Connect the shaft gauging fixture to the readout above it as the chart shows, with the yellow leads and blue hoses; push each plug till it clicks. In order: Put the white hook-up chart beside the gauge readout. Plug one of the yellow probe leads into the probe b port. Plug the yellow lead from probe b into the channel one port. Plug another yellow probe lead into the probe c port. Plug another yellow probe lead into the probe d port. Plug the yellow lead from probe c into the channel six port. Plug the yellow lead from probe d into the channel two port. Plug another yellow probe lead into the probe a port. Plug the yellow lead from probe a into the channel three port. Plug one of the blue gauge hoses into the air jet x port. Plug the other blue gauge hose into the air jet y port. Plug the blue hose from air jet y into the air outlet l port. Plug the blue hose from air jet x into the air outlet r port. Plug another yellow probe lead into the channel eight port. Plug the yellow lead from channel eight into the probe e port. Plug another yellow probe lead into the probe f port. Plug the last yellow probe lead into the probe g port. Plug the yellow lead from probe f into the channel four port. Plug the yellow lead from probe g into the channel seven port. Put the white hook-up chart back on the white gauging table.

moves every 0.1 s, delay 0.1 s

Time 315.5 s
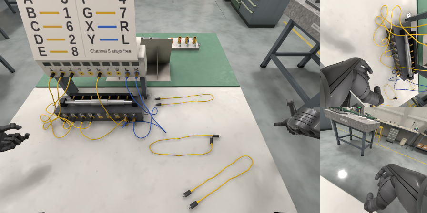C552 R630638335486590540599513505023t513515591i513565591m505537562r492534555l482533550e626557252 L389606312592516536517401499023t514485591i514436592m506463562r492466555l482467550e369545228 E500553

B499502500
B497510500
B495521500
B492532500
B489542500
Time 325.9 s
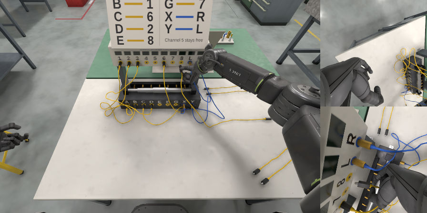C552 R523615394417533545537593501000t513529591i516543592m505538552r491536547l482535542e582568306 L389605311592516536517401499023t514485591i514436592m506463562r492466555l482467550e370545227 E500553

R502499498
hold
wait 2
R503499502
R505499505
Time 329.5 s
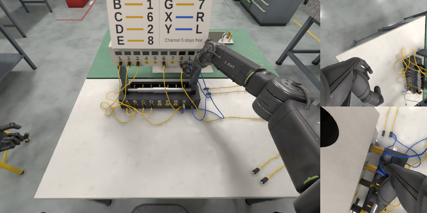C552 R524613402417533545537593501000t513530590i516543591m505538553r491536547l482535542e573566311 L389605312592516536517401499023t514485591i514436592m506463562r492466555l482467550e370545229 E500553

R501499482t501489500i498516500m500500506r500498507l501498504
R501499473t501486501i498517500m500499506r500499504l501498506
R502499461t499485501i497520500
R503497453i499511500m500500504r500500502
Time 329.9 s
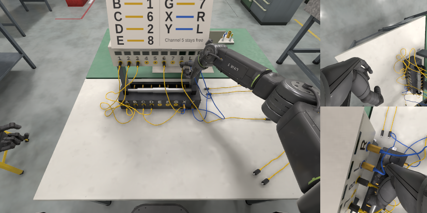C552 R524613396417533545537593501015t514520591i514558591m505537558r492535552l482533547e582566305 L389605311592516536517401500023t514485591i514436592m506463562r492466555l482467550e370545226 E500553

R510493449500501500500t499497499i499505500m500500503
R518489449500503498500t500500499i500500501m500500503l500500501
R523483453499509494500i500499500r500500502l500500501
R525478457498514491500
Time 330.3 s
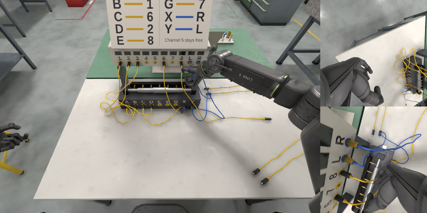C552 R527611382419534547539592501024t513515590i513565592m505537562r492534554l482533549e597564298 L389605312592516536517401499023t514485591i514436592m506463562r492466555l482467550e370545227 E500553

R523475460497518488500
R521473461497520487500r500499501
R519474462496522486500e511476494
R518475463495522486500e506474498
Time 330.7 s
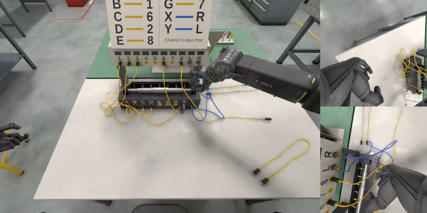C552 R534604370434544560549587490023t513515590i513564591m505537563r492534556l482533550e604557293 L389605312592516536517401499023t514485591i514436592m506463562r492466555l482467550e370545227 E500553

R517479463494522486500e503468501
R516482463493522486500e499465505
R516487463492522487500e495462506 Le500502500
R514492462491522487500e490454508
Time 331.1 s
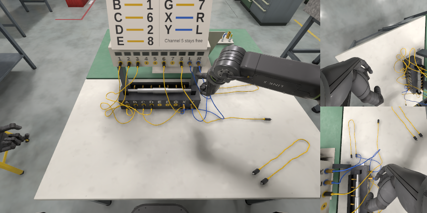C552 R540598359456556570556578473023t513515590i513564591m505537563r492534556l482533550e605548293 L389606312592516536517401499023t514485591i514436592m506463562r492466555l482467550e370545227 E500553

R514497462491523488500e485449509
R514502463490523488500e479447510
R515507464489523488500e477453510
R515513464488523489500e473461511
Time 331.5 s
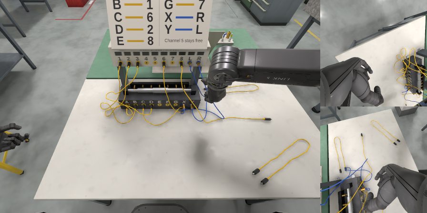C552 R544598347481567572556567452023t513515590i513564591m505537563r492534556l482533550e600533296 L389606312592516536517401499023t514485591i514436592m506463562r492466555l482467550e370546227 E500553

R515519465488523489500e472470512
R514525466488523490500e470477514
R513530467487523491500e469483515
R512535469486523492500e466490517
